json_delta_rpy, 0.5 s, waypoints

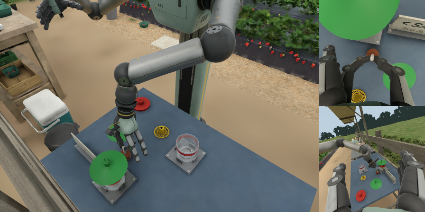R 560 -174 461, 28 96 -7, 95 -29 -14, 126, tips 0 -75 145, 23 74 147, 0 74 147, -23 74 147. L 657 220 78, 31 10 -95, 14 -99 -6, 4, tips 0 12 145, 23 -89 140, 0 -10 146, -23 -88 139. Camera 871 627 748, -50 -49 -72, -68 73 -2

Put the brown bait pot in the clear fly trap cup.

{"right": {"position": {"x": 0.7, "y": -0.6, "z": -0.6}}, "left": {"position": {"x": -2.6, "y": 2.5, "z": 9.2}, "grip": 0.00, "thumb": {"thumb_x": 0.0, "thumb_y": -10.1, "thumb_z": -4.2}, "index": {"index_x": 0.0, "index_y": 4.5, "index_z": 2.8}, "middle": {"middle_x": 0.0, "middle_y": 16.0, "middle_z": -7.0}, "ring": {"ring_x": 0.0, "ring_y": 10.5, "ring_z": 5.2}}}
